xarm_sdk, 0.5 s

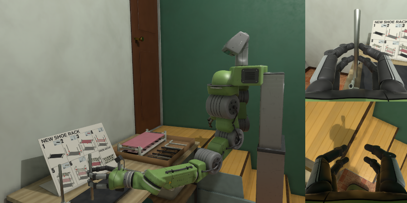R 331 -671 894, 26 -49 -83, -88 -47 0, 40, tips 18 -28 147, 18 28 147, -18 28 147, -18 -28 147. L 493 622 968, 98 21 -2, 21 -98 -4, 7, tips 18 12 146, 18 -11 146, -18 -11 146, -18 12 146. Base. Camera -138 1233 1373, 49 -86 -14, -87 -49 -3
right.set_servo_cartesian([331.1, -671.3, 893.6, 179.9, -34.0, -61.7])
right.set_gripper_position(271)
right.move_thumb(18.4, -28.1, 146.5)
right.move_index(18.4, 28.1, 147.0)
right.move_middle(-18.4, 28.1, 147.0)
right.move_ring(-18.4, -28.1, 146.9)
left.set_servo_cartesian([493.1, 621.9, 968.5, -115.1, -87.5, -52.9])
left.set_gripper_position(45)
left.move_thumb(18.4, 11.6, 146.2)
left.move_index(18.4, -11.1, 146.2)
left.move_middle(-18.4, -11.0, 146.0)
left.move_ring(-18.4, 11.8, 145.9)
base.move(0.0, 0.0, 0.0)

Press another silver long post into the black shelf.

right.set_servo_cartesian([331.2, -671.1, 893.7, 179.9, -34.0, -61.7])
right.set_gripper_position(274)
right.move_thumb(18.4, -28.3, 146.6)
right.move_index(18.4, 28.4, 147.0)
right.move_middle(-18.4, 28.4, 147.0)
right.move_ring(-18.4, -28.5, 147.0)
left.set_servo_cartesian([479.7, 639.1, 956.8, -190.0, -89.5, 25.1])
left.set_gripper_position(0)
left.move_thumb(18.4, 2.7, 143.0)
left.move_index(18.4, 1.0, 141.0)
left.move_middle(-18.4, 1.0, 140.8)
left.move_ring(-18.4, 0.1, 141.3)
base.move(0.1, -0.1, 0.0)
